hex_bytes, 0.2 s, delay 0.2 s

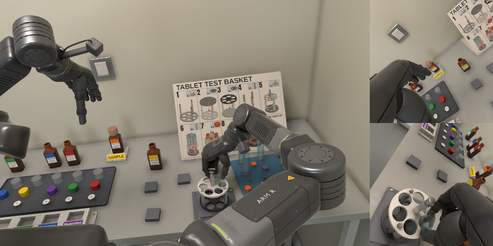R 27 624 704, 0 100 0, -99 1 15, 11, tips 15 28 125, 15 64 126, 6 44 69, -10 41 61, -21 40 55. L -272 314 643, 0 100 0, -2 0 -100, 96, tips 15 12 123, 21 -106 124, 4 -106 125, -13 -107 122, -28 -104 102. Base. Camera 721, -6 51 86, 99 11 0

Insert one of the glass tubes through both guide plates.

800800800800800800DE38057D68067FF82B805800800800800800800800800800800800800800800800000800800800800800800800800800800800800800800800800800800
